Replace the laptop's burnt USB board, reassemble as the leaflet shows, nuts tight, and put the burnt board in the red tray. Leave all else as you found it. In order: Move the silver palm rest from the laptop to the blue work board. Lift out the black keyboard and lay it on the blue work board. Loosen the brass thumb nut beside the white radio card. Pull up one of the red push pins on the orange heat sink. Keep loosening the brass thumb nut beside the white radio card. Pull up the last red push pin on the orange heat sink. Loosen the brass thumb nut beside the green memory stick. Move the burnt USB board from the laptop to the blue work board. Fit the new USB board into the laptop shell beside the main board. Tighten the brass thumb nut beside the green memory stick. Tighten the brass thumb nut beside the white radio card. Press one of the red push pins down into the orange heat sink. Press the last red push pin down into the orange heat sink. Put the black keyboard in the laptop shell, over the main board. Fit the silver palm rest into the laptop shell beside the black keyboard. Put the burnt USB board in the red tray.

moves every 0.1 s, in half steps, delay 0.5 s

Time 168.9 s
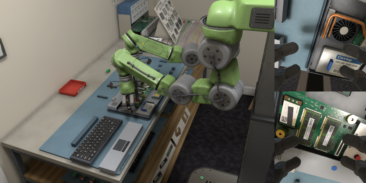C534 R485700571504600497500497400059t518464638i518538639m482538638r482462639e557658563 L479701521512599499510500599060t518538639i518462639m482462639r482538639e536655482

R477502444498462508500 L444500407497458501500
R479502444496462507500 L446500408499458502500
R479500444497462505500 L445500409499460502500
R479500444497462505500 L445500409499460502500
R479502444496464507500 L446498408499460502500
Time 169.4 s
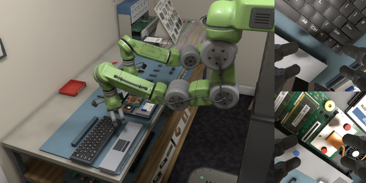C534 R479701555501600495535495407060t518462639i518538639m482538638r482462639e553657558 L464701496512599504472500596060t518538638i518462639m482462639r482538639e529656475

R478502446496464507500 L446498408499460502500
R478500446497462505500 L445498409499460502500
R481500450497464505500 L446498412496460503500
R485500454497470505500 L451498419496464503500
R488500462497474505500 L460498433498468504500
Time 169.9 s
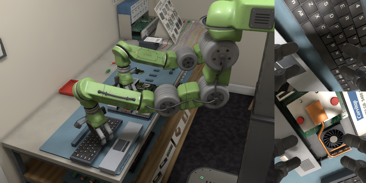C534 R472702539498600494567497426060t518462639i518538639m482538638r482462639e548656552 L448702471510599508438500578060t518538638i518462639m482462639r482538639e517655466

R490498475497482505500 L472496452499478502500
R496498487498490504500 L483496471499486502500
R501498494499494502500 L493496487
hold
L503498504499500502500
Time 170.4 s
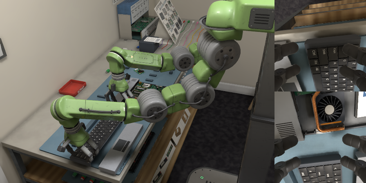C534 R465702525496599490587498451060t518462639i518538639m482538638r482462639e543653546 L433702446507599511414501551060t518538638i518462639m482462639r482538639e503651455

hold
L504498502
hold
hold
R505498503 L505496503
